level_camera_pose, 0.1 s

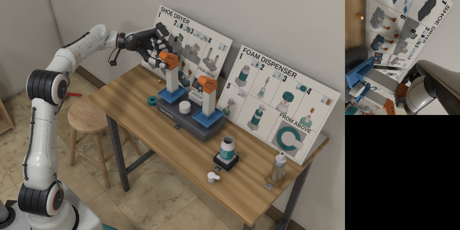R -40 926 1181, 70 18 -69, 70 -1 71, 21, tips 19 38 176, 22 96 178, 9 64 89, -15 61 79, -31 60 73. Base. Camera 1966, -2 72 69, 100 3 0
R490732545570518431570499571021t500500500i500500500m500500500r500500500l500500500 B500500500

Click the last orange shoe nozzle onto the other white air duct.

R490734545570518431570498571006t505527492i504472491l501500500
